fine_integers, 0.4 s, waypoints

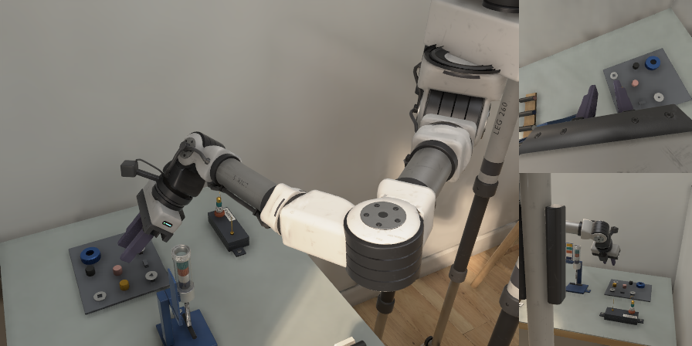R 789 -181 129, 66 -10 -75, -16 -99 0, 30. Base. Camera 892 515 724, -40 -74 -55, -88 47 0
78910,-18142,12946,28780,-2301,10979,2996,0,0,0

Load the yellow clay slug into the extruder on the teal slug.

80269,-21141,6220,28642,-2609,10977,2996,2,2,0
